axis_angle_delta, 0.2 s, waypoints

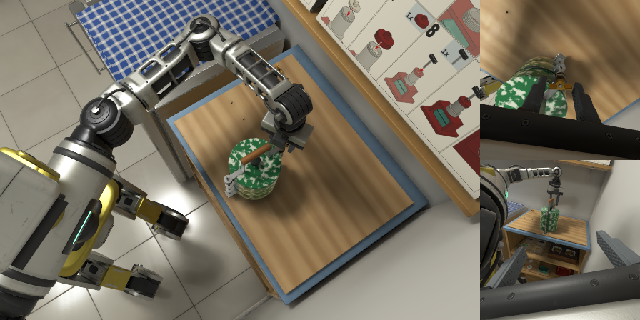R 179 -270 313, 41 90 -14, 87 -33 37, 110. L 420 376 187, 0 0 -100, 99 -12 0, 41. Base. Camera 451 22 1055, -12 30 -95, 93 38 0

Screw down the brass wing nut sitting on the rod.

right position: 0.0 0.0 0.0; rotation: -0.25 0.97 -0.07 0.1
left position: 0.0 0.0 0.0; rotation: 0.00 0.00 1.00 28.3
base: 0.0 0.0 0.0
